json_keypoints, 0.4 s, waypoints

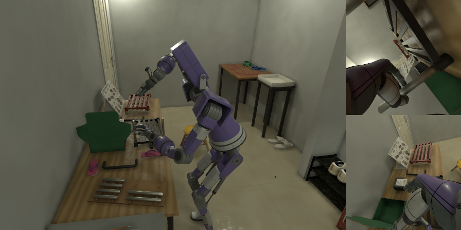R 477 -238 423, 74 26 -62, 4 -93 -35, 96, tips 15 -12 123, 21 106 124, 4 106 125, -13 107 122. L 517 -207 138, 94 -35 0, 35 93 8, 21, tips 10 -27 124, 19 -63 125, -1 -63 124, -13 -61 121. Base. Camera 407 1249 955, -11 -89 -43, -99 13 -1
{"right": {"points": [388.4, -269.6, 497.0, 475.0, -183.7, 443.1, 479.3, -292.2, 402.2], "thumb": [14.9, -12.0, 123.1], "index": [21.1, 105.6, 124.2], "middle": [3.9, 106.3, 125.3], "ring": [-12.5, 106.7, 121.6]}, "left": {"points": [404.7, -165.4, 137.8, 524.2, -188.4, 139.3, 510.0, -226.3, 136.2], "thumb": [9.9, -27.5, 123.7], "index": [19.0, -63.3, 124.6], "middle": [-0.6, -62.8, 124.4], "ring": [-13.1, -61.2, 120.6]}, "base": [0.0, 0.0, 0.000]}

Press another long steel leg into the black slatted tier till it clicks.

{"right": {"points": [388.5, -269.7, 496.6, 475.1, -183.8, 442.7, 479.4, -292.2, 401.7]}, "left": {"points": [375.7, -152.2, 154.7, 497.1, -169.8, 153.0, 479.4, -217.4, 148.9], "thumb": [14.2, -23.3, 124.8], "index": [20.7, -69.7, 125.4], "middle": [2.9, -69.5, 125.2], "ring": [-12.9, -69.0, 121.5]}}
